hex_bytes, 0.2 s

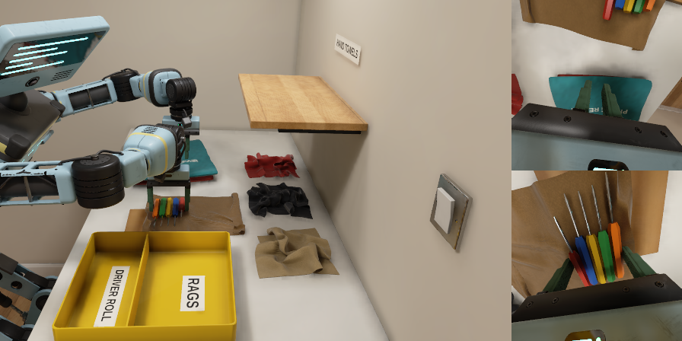R -212 633 1171, -1 100 1, -99 -1 -13, 88. L -204 550 1361, 0 100 1, -99 0 -10, 20. Base. Camera 661, 2 40 92, 100 -5 0

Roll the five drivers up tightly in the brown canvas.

80680880B8047FF833369800800800800800800D1A800800800
